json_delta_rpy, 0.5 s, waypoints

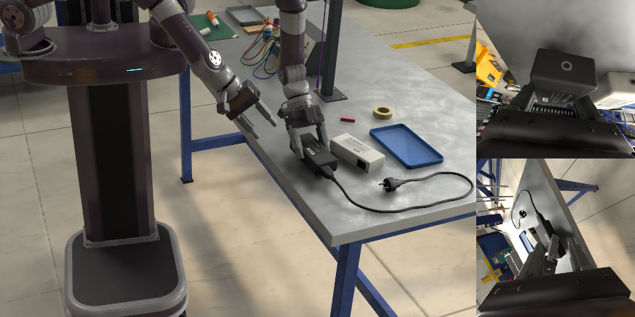R 346 381 135, 22 63 -75, -18 -72 -66, 47. L 333 525 35, 62 13 -77, -20 98 1, 69. Camera 1734 -12 955, -82 19 -54, 22 98 2

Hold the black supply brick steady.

{"right": {"position": {"x": 2.4, "y": 1.5, "z": -8.0}, "rotation": {"roll": 1.9, "pitch": 0.4, "yaw": 0.4}}, "left": {"position": {"x": -17.9, "y": -11.4, "z": 15.0}, "rotation": {"roll": 14.6, "pitch": 2.4, "yaw": -9.7}, "grip": 0.63}}
